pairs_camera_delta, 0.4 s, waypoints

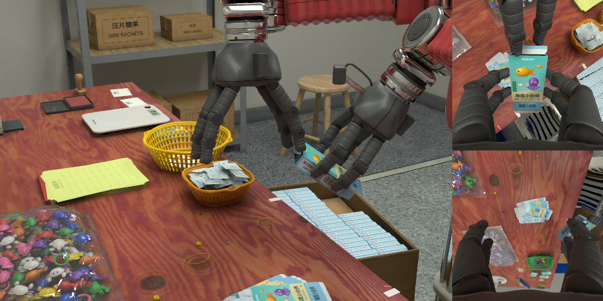R 33 -6 816, 3 98 20, 92 -11 39, 126, tips 18 -74 147, 18 74 147, -18 74 146, -18 -74 147. L 154 25 852, -56 73 40, 16 -38 91, 52, tips 18 34 146, 18 -34 147, -18 -34 146, -18 34 146. Camera 541, -1 -92 -38

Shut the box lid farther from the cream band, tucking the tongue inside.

R: position x=+1 y=+8 z=+4 rotation rx=-1.2 ry=+2.6 rz=-6.1 middle middle_x=+0 middle_y=-1 middle_z=+0 ring ring_x=+0 ring_y=+0 ring_z=+0 | L: position x=+0 y=+0 z=+0 rotation rx=+0.0 ry=+0.0 rz=+0.1 grip=-15 thumb thumb_x=+0 thumb_y=-5 thumb_z=-1 index index_x=+0 index_y=+8 index_z=-1 middle middle_x=+0 middle_y=+8 middle_z=-1 ring ring_x=+0 ring_y=-9 ring_z=-2
